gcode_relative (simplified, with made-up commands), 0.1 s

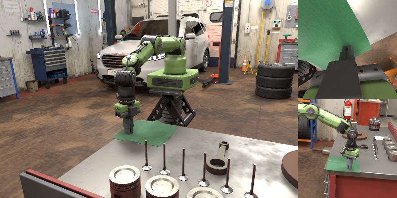R 29 -557 14, 0 0 -100, -38 -92 0, 4. Camera 518 -1287 410, -45 85 -29, 89 46 -3

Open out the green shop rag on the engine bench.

G91 G1 X-1.1 Y0.7 Z10.9 A0.5 B-0.5 C-0.8 S17.4
